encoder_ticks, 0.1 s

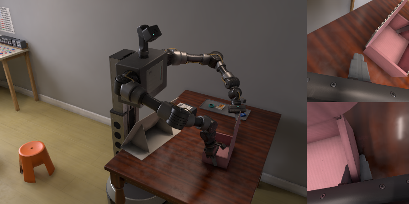R joints 81 11 -113 75 -54 -19 -31, 622 -113 19, 33 2 -94, 5 -100 0, 10. L joints 85 43 -111 85 -20 9 -99, 660 209 136, 39 -61 -69, -82 -57 3, 0. Torso joints 744. Base. Camera 921 -1431 1184, -42 76 -50, 87 49 1
2964,2179,763,2897,1432,1829,1700,10,3013,2534,787,3015,1816,2153,926,0,744,0,0,2048

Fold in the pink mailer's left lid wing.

2955,2180,757,2898,1450,1810,1698,10,2995,2479,782,2877,1849,2294,838,0,743,0,0,2048
